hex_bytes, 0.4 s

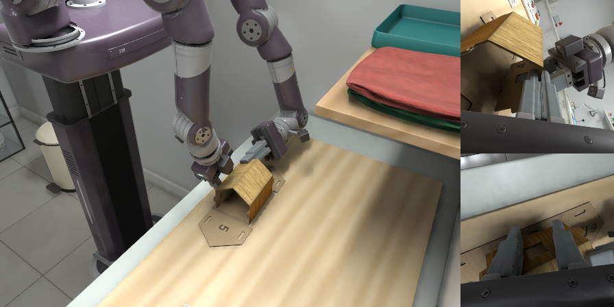R -13 597 659, 28 91 30, 47 -40 78, 40. L 44 557 682, -62 9 -78, -47 -84 27, 2. Base. Camera 646, 0 61 79, 100 0 0

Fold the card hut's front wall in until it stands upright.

7F57FA80080080080093F8037FA7FC800800800FFF800800800
